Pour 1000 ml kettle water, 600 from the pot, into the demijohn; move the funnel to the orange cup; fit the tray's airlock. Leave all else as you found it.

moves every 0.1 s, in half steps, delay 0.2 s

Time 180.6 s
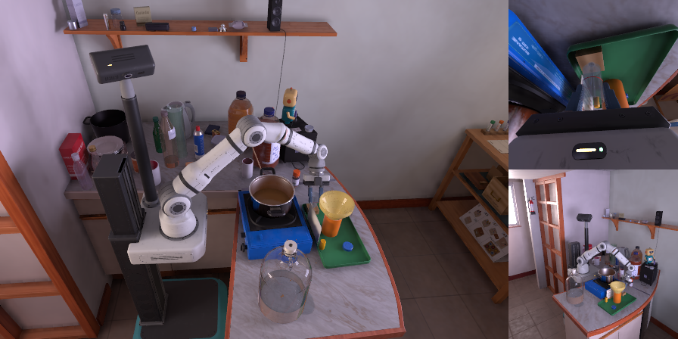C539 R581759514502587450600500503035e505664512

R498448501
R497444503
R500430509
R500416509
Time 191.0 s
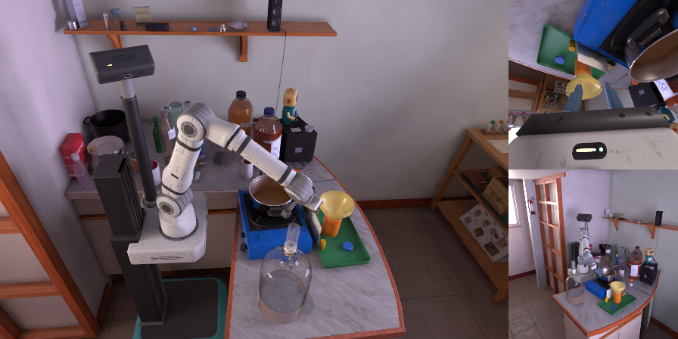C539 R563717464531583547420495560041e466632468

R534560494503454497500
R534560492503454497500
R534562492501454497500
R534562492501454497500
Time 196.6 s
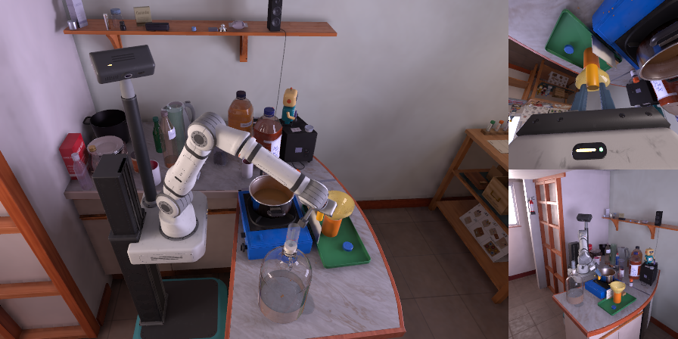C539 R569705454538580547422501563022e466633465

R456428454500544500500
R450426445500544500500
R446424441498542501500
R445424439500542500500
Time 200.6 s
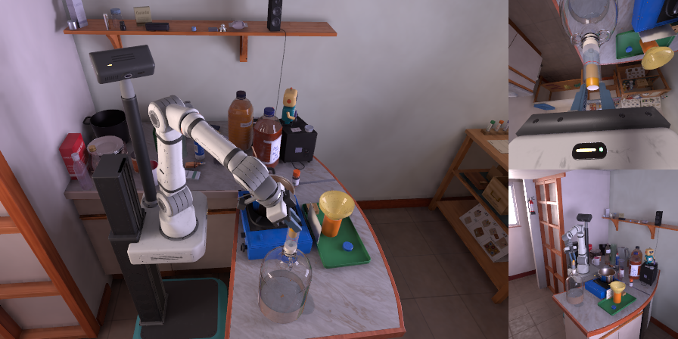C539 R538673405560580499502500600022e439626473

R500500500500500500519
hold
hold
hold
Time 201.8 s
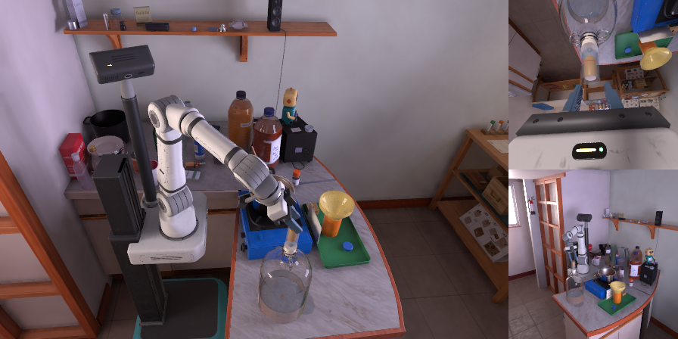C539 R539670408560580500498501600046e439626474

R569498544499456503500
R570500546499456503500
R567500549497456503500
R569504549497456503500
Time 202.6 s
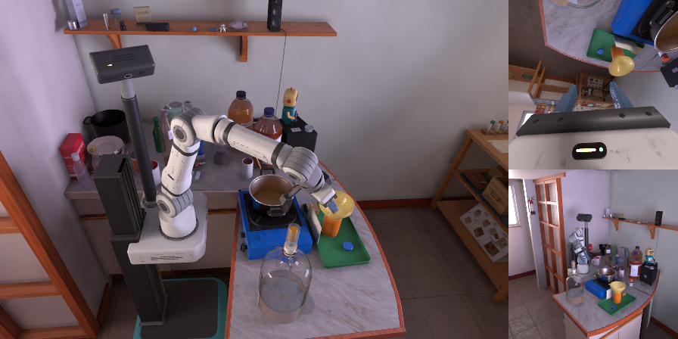C539 R566671428546583530443503582062e462632461

R561592545499468503500
R552604539499474503500
R544610536498480501500
R543610534500482500500
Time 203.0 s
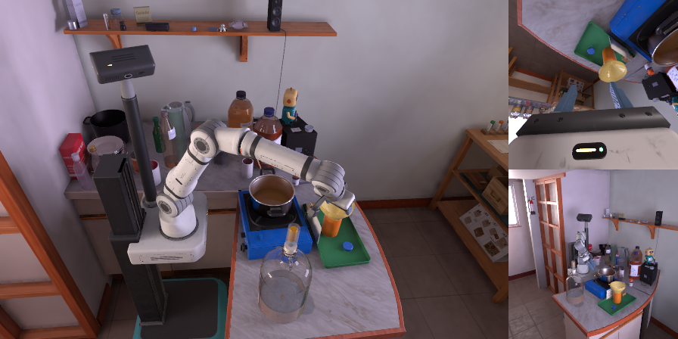C539 R578689437536585539425502566062e475639457

R543610534500482500500
R543612534498482501500
R543612534498482501500
R543610534499482503500
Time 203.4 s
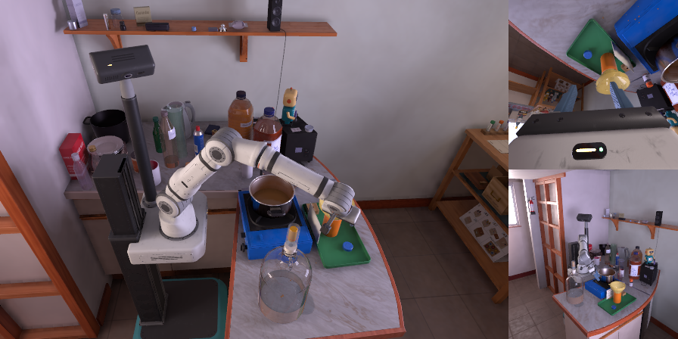C539 R587712444530585543417502555062e486646456

R542610532499480503500
R542612532498482501500
R543612534500482500500
R543610534500482500500
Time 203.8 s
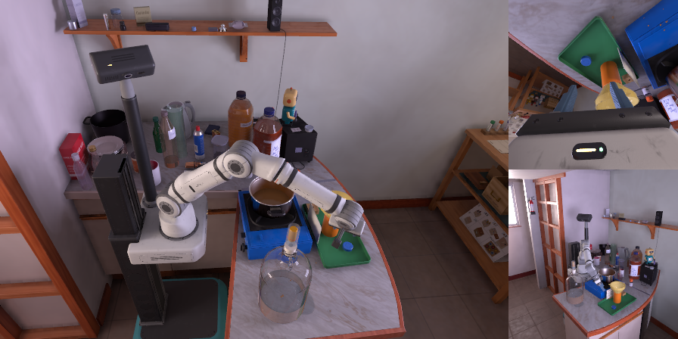C539 R596735451522586546410501543062e500657455

R542610532498482501500
R541606530498482501500
R533588527500486500500
R526568519500490500500
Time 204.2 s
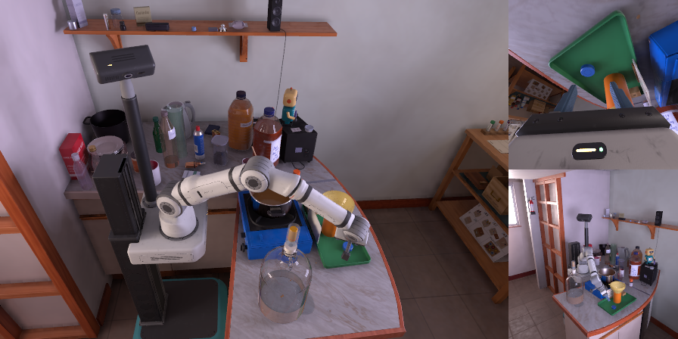C539 R605757457515587547405500531062e513674455

R513534510
R504512505500498500500
hold
hold
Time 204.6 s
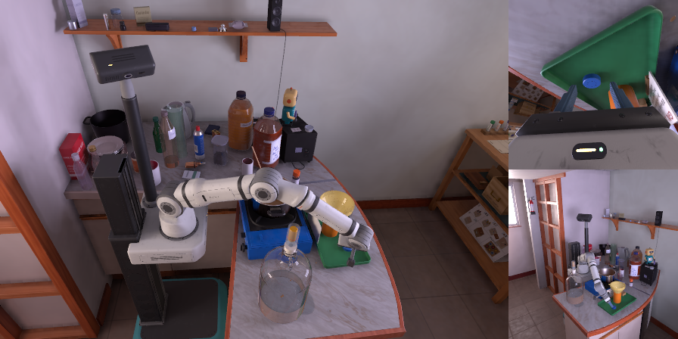C539 R609766460513587548404500526062e518682455

hold
hold
hold
R505510517
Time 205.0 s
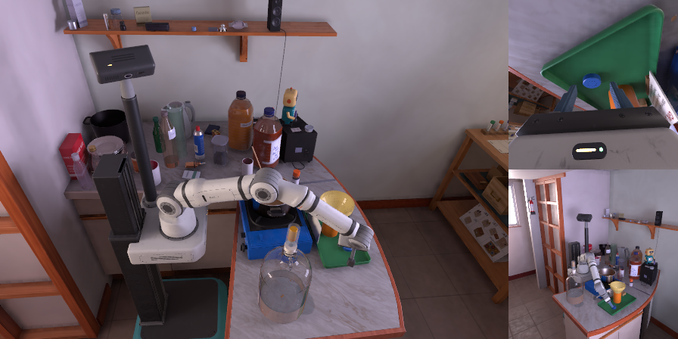C539 R609766460513587548404500526062e518682455

R512522534
R514530542
R511528535
R507528527
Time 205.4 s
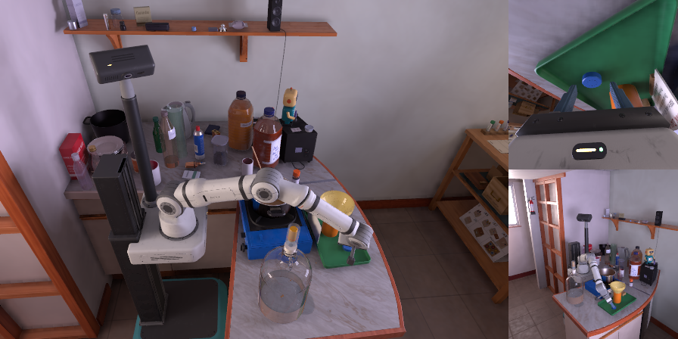C539 R611770465513587548404500526062e520684458

R506526519
R502516510
hold
hold
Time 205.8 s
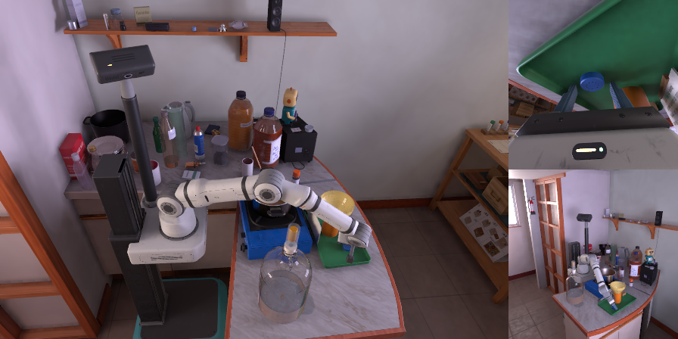C539 R612775470513587548404499526062e521687460

R500500500
R500500500500500500460
R500500500500500500460
R498500501499500498460
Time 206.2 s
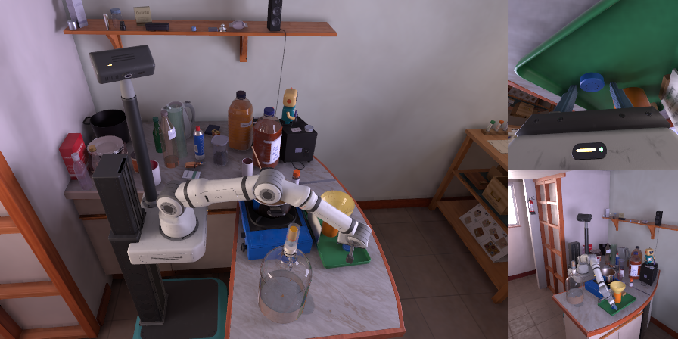C539 R612775470513587548404500526062e521687460

R500500500499500498460
R500498500500500500460
R500498500500500500460
R500500500500500500490
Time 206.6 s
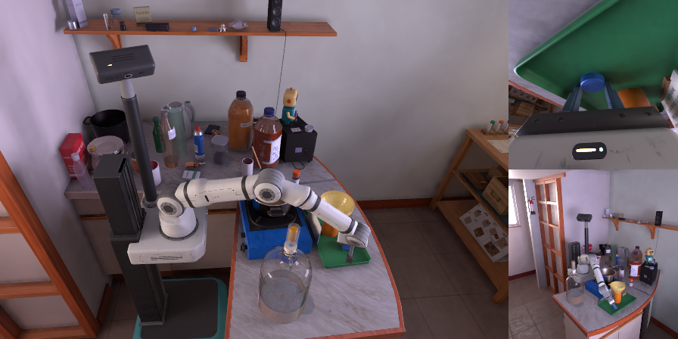C539 R612775470513587548404500526042e521687460

R498500501500500500490
R500500500500500500490
hold
R500498500
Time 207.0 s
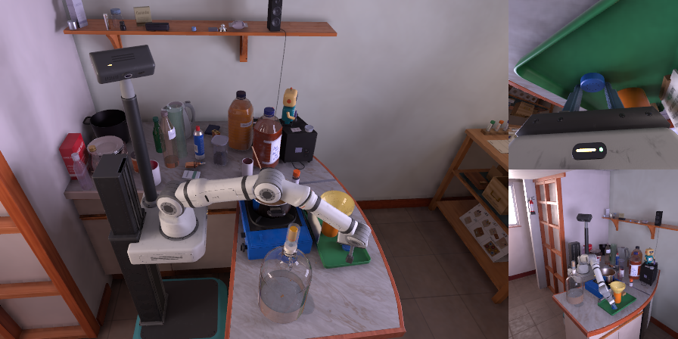C539 R612775470513587548404500526042e521687460

hold
hold
hold
hold
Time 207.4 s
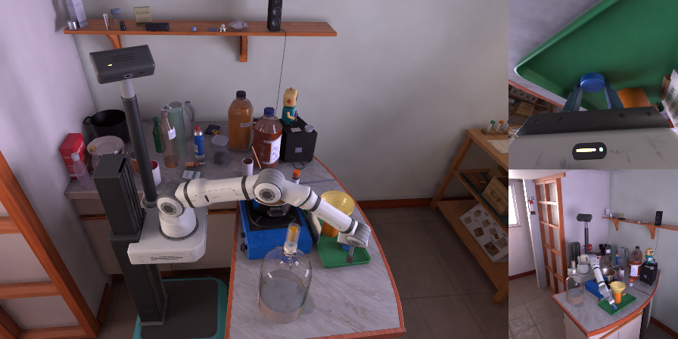C539 R612775470513587548404500526042e521687460

R496480491
R493458479
R487434464500502500500
R480424454500506500500
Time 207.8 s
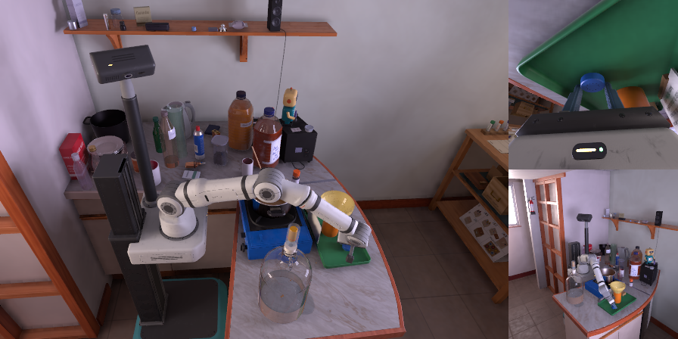C539 R611771468514587548404500526042e520684459

R467412453500518500500
R456404458501528502500
R447398464500536500500
R446398465498538501500
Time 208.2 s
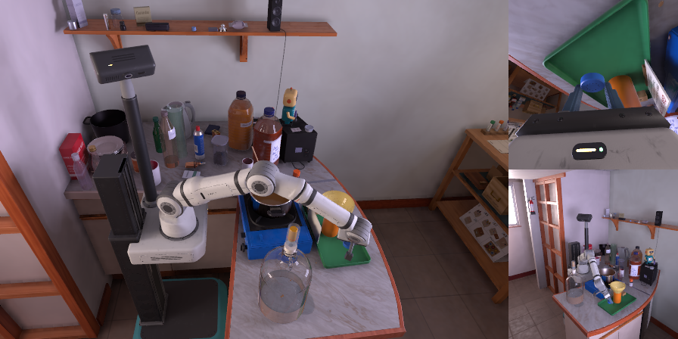C539 R605754459519586546407500537042e511670457

R446398465498538501500
R444400466501538502500
R441402465501538502500
R441404465500538500500
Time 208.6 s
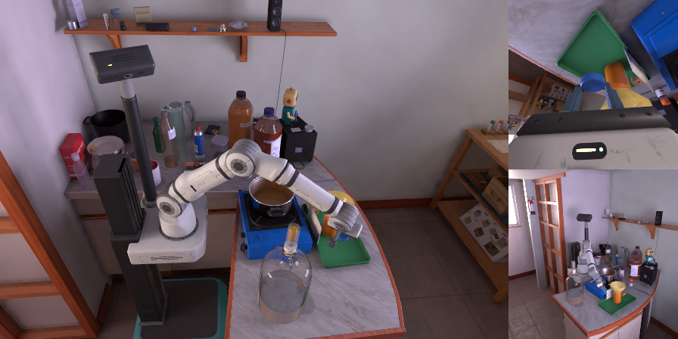C539 R594734452531587539421500561042e494651458

R438404463500538500500
R435406465500538500500
R431408462498538501500
R429410463498536501500
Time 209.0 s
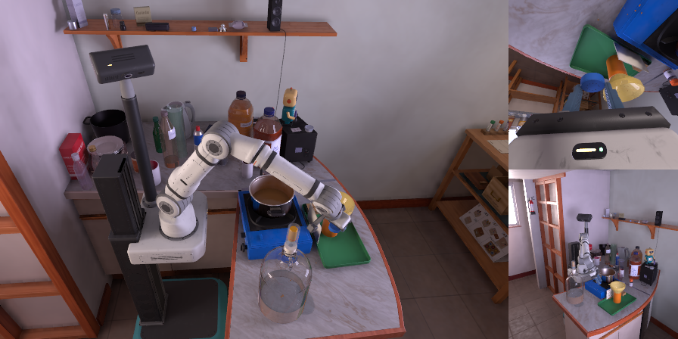C539 R581714444541586530440500580042e476638462

R427414462501536502500
R425416463501536502500
R422416462500538500500
R421414462500538500500
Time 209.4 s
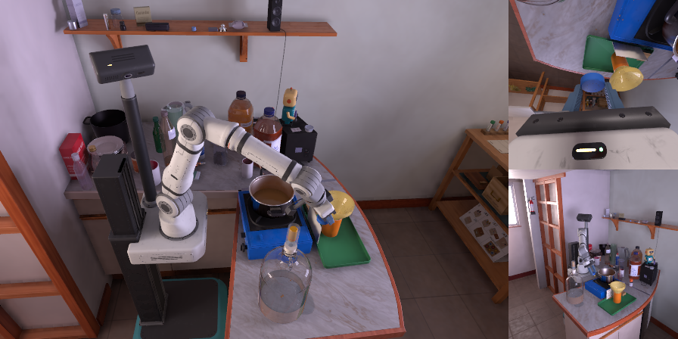C539 R566696437547586518463500593042e458630468

R422416462500536500500
R424418461499534503500
R429426461499532503500
R436436462498528501500
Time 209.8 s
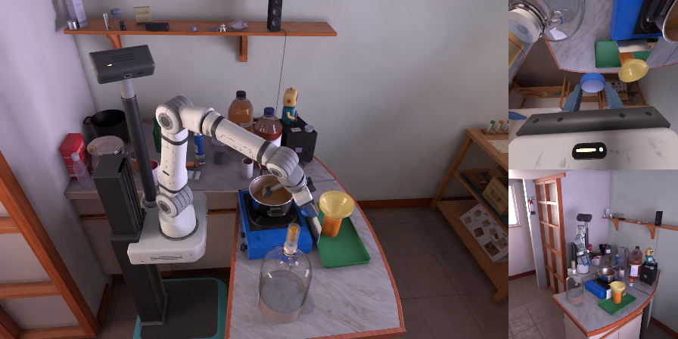C539 R550679429550586506488500599042e442626474

R448454461500516500500
R463472459500506500500
R479488472
hold
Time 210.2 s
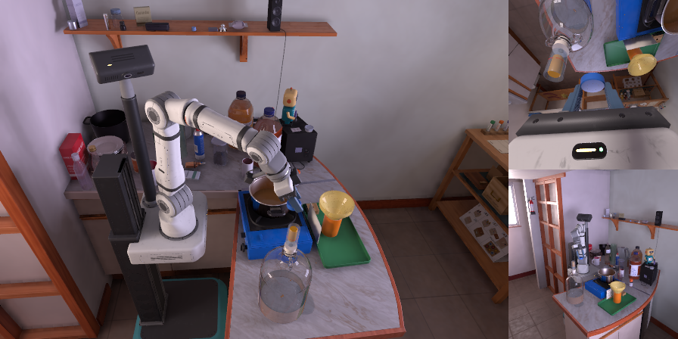C539 R539669421550586499502500600042e436625478

hold
hold
hold
hold
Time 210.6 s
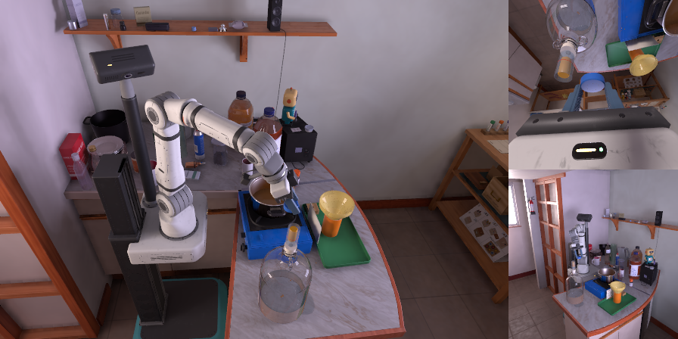C539 R538669420550586499502500600042e436625478

R500500500
hold
hold
R501500478
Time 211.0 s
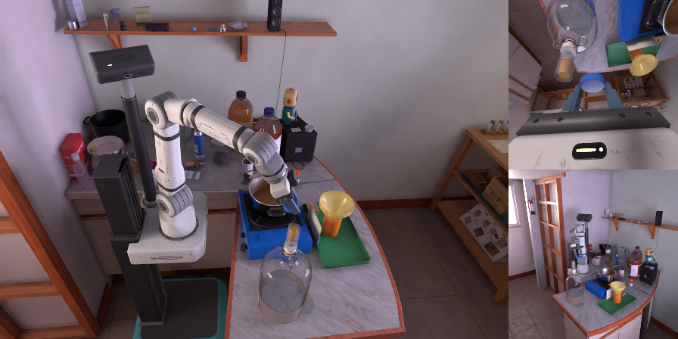C539 R538669420550586499502500600042e436625478

R504502455
R505502437
R505504437
R503506451
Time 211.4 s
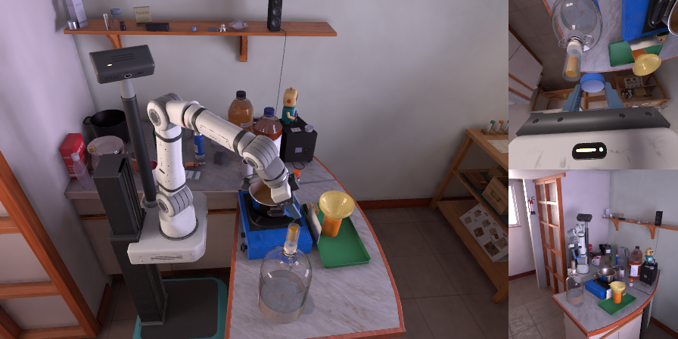C539 R539669412550586499501500600042e440626474

R502510469
R503514486
R500518496
R500518500
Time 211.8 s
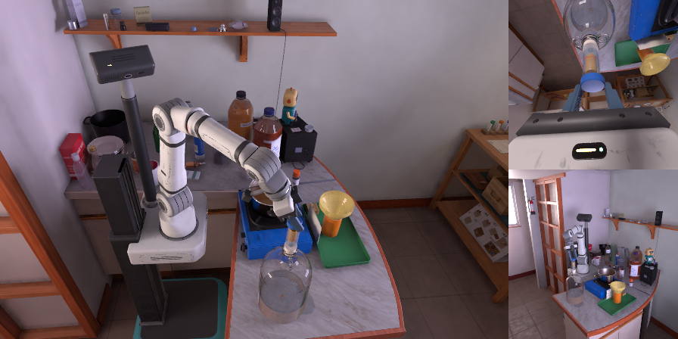C539 R539671405550586499501500600042e443626470

R500516500
R500516500
R500520500
R498516501
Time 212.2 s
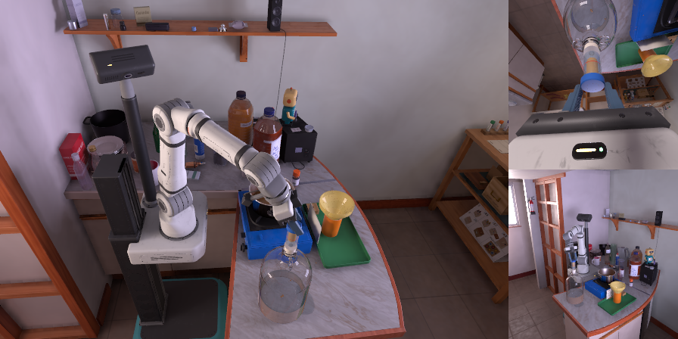C539 R539674405550586499502500600042e443626470

hold
hold
R502512499501500502500
R504518498
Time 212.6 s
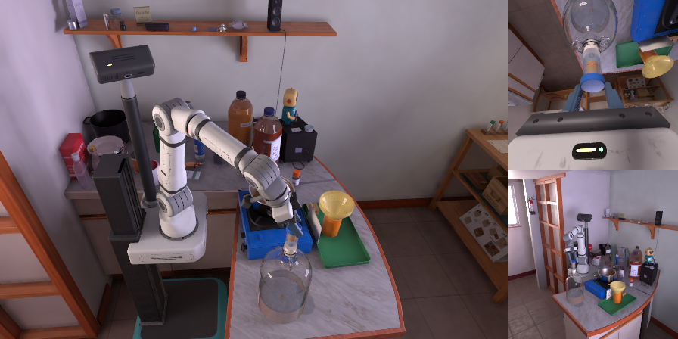C539 R539676405551586499502500600042e443626470

R506524499
R506528499
hold
R506528499
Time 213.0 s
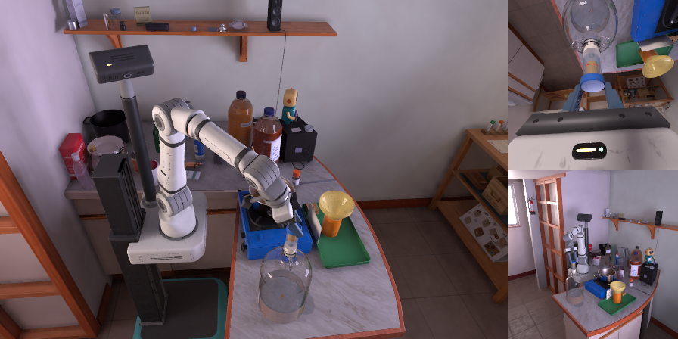C539 R539676405551586498502501600042e443626470

hold
hold
hold
R504518498
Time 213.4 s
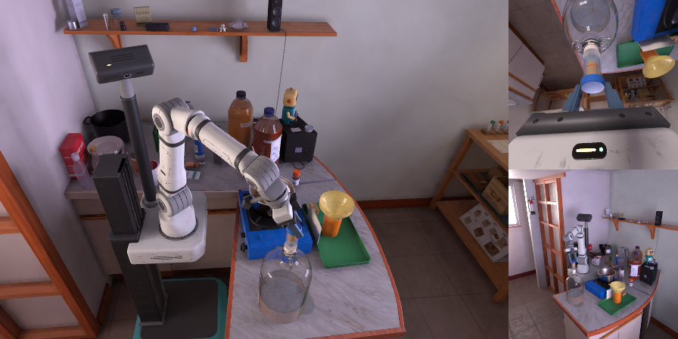C539 R540677405551586498502501600042e443626470

R502510499
R502504499
R500498500
R500496500
